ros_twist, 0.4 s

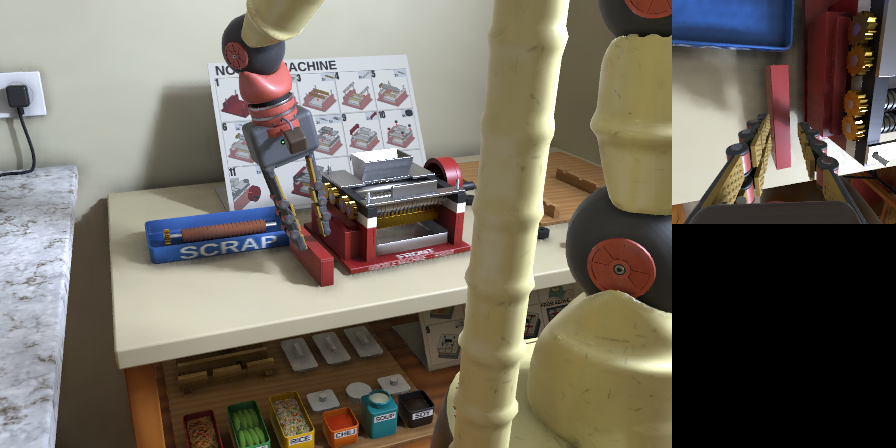R 464 191 71, 1 -26 -97, 8 -96 26, 33. Camera -359 430 432, 87 -30 -38, -32 -95 0

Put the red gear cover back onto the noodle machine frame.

twist: {linear: {x: 0.001, y: -0.001, z: -0.023}, angular: {x: 0.00, y: 0.00, z: 0.00}}
gripper: {position: 0.033}
